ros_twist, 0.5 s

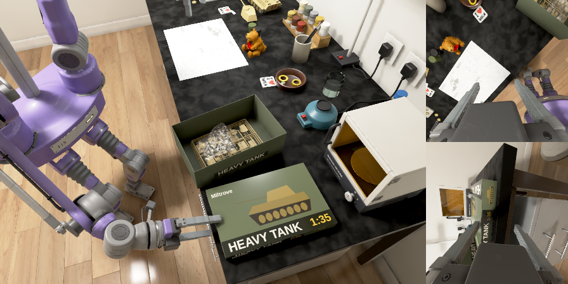R 663 -110 757, 65 65 -40, -28 -28 -92, 80. L 326 427 1040, 0 0 -100, 0 -100 0, 80. Camera 834 -322 1501, -33 50 -80, 87 48 -5

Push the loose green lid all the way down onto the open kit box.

right_twist: {linear: {x: -0.024, y: -0.022, z: -0.004}, angular: {x: 0.19, y: -0.20, z: 0.00}}
right_gripper: {position: 0.079}
left_twist: {linear: {x: 0.000, y: 0.000, z: 0.000}, angular: {x: 0.00, y: 0.00, z: 0.00}}
left_gripper: {position: 0.080}
